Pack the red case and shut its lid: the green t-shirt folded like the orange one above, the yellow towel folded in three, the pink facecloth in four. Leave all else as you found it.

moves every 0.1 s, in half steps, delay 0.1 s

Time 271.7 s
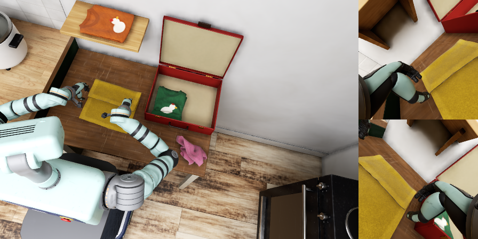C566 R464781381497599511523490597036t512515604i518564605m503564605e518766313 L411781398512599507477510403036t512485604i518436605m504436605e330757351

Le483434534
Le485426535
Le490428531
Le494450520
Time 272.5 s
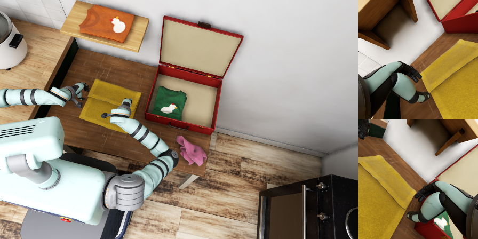C566 R464781381497599511523490597036t512515604i518564605m503564605e518765313 L410781398512599508477510403036t512485604i518436605m504436605e326738360

R494508484498500499500t500499500i500501500m500501500 L499510483498500503500t500501500i500499500m500499500
R488520471496500500500t500498500i500502500 L498522466497498505500t500502500
R488526466494500498500 L497526460497498505500
R490528467494500498500m500501500 L496528462497500505500i500499500m500499500
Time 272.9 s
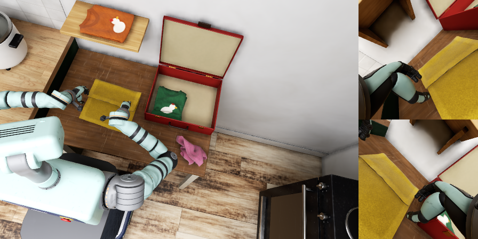C566 R463784377498600509523492597038t512514604i518565605m503565605e517767311 L410785393510599506477508403038t512486604i518435605m504435605e326740359

R489530472496500500500 L497530467496500507500
R490532475496500500500t501499500i500501500m500501500 L498532470496500507500t501501500i500499500m500499500
R492532479494500498500 L497534475497500505500
R494536480494500498500 L498534477497500505500
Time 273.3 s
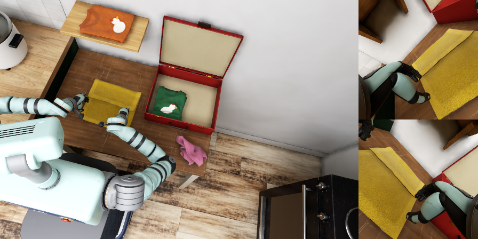C566 R460792371499600505523496597040t512513604i518566605m503566605e516771307 L409792386505600503477504403040t512487604i518435605m504434605e326745357

R495536482e502504489 L498536477497500505500t500501500
R496538483497500498500e504502490 L498536480497500505500
R496540483496500500500e501504491 L499540483
R497538486496500500500 L500540486498500503500
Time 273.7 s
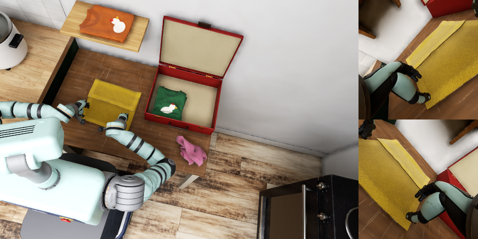C566 R459802367500600501523499597041t513513604i518566605m503566605e516773303 L408802382501600500477501403041t513488604i518434605m504434605e328751354

R498522492 L498522492
R499504497
hold
L501496498
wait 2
R501498498 L501498498
